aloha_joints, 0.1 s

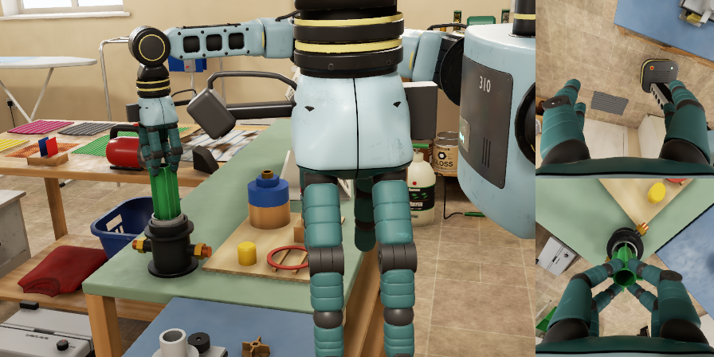R joints 101 31 -101 52 101 -91 -98, 614 -271 210, 0 1 -100, -48 88 0, 4, tips 19 -10 130, 19 10 130, -19 10 130, -19 -10 130. L joints 21 124 -8 104 -55 97 -83, 345 453 360, 0 0 -100, 0 -100 0, 112, tips 19 66 131, 19 -66 131, -19 -66 131, -19 66 131. Torso joints 750. Base. Camera 383 790 548, 3 -94 -33, -100 -1 -5
[0.372, 2.159, -0.135, 1.807, -0.967, 1.698, -1.448, 1.00, 0.019, 0.066, 0.131, 0.019, -0.066, 0.131, -0.019, -0.066, 0.131, -0.019, 0.066, 0.131, 1.763, 0.540, -1.771, 0.911, 1.765, -1.585, -1.713, 0.03, 0.019, -0.010, 0.130, 0.019, 0.010, 0.130, -0.019, 0.010, 0.130, -0.019, -0.010, 0.130, 0.750, 0.000, 0.000, 0.000]

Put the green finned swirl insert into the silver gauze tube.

[0.372, 2.159, -0.135, 1.807, -0.967, 1.698, -1.448, 1.00, 0.019, 0.066, 0.131, 0.019, -0.066, 0.131, -0.019, -0.066, 0.131, -0.019, 0.066, 0.131, 1.757, 0.541, -1.772, 0.913, 1.764, -1.578, -1.711, 0.00, 0.018, -0.001, 0.127, 0.021, -0.004, 0.124, -0.017, -0.004, 0.123, -0.017, 0.003, 0.124, 0.750, 0.000, 0.000, 0.000]
